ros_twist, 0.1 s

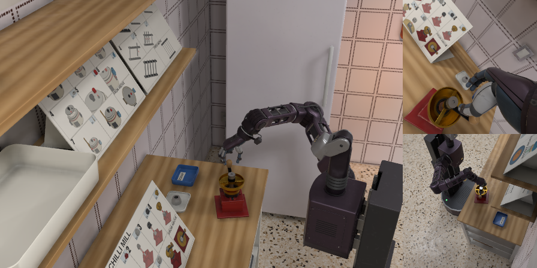R 470 -125 234, 0 0 -100, 86 51 0, 38, tips 13 14 104, 20 64 105, 5 64 105, -9 34 56, -18 33 50. Base. Camera -122 1212 1281, 40 -75 -53, -89 -46 -3

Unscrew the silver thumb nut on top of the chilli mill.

twist: {linear: {x: -0.003, y: 0.004, z: -0.046}, angular: {x: 0.00, y: 0.00, z: 0.00}}
gripper: {position: 0.037}
thumb: {thumb_x: 0.000, thumb_y: 0.000, thumb_z: 0.000}
index: {index_x: 0.000, index_y: 0.000, index_z: 0.000}
middle: {middle_x: 0.000, middle_y: 0.000, middle_z: 0.000}
ring: {ring_x: 0.000, ring_y: 0.000, ring_z: 0.000}
little: {little_x: 0.000, little_y: 0.000, little_z: 0.000}
cmd_vel: {linear: {x: 0.000, y: 0.000}, angular: {z: 0.00}}
